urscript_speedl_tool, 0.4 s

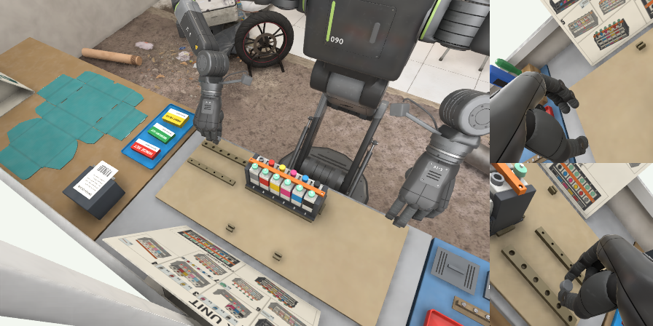R -140 680 557, 0 100 -1, -25 -1 -97, 4, tips 15 32 124, 16 59 126, 7 44 67, -10 40 59, -21 40 54. L 281 568 256, 0 100 0, 54 0 84, 40, tips 15 -19 124, 24 -74 125, 6 -74 125, -10 -41 66, -22 -39 59. Base. Camera 772, -7 83 56, 100 8 0

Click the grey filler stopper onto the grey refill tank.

speedl(in_tool([0.089, 0.037, -0.133, 0.00, 0.01, -0.73]), a=5) # right
rq_move(255) # right
set_thumb([0.000, 0.000, 0.000]) # right
set_index([0.000, 0.000, 0.000]) # right
set_middle([0.000, 0.001, -0.003]) # right
set_ring([-0.002, 0.004, -0.003]) # right
set_little([-0.001, 0.002, -0.002]) # right
speedl(in_tool([0.000, 0.002, -0.001, 0.00, 0.00, 0.00]), a=5) # left
rq_move(149) # left
set_thumb([0.000, 0.000, 0.000]) # left
set_index([0.000, 0.000, 0.000]) # left
set_middle([0.000, 0.000, 0.000]) # left
set_ring([0.000, 0.000, 0.000]) # left
set_little([0.000, 0.000, 0.000]) # left
set_base([0.000, 0.000, 0.000])
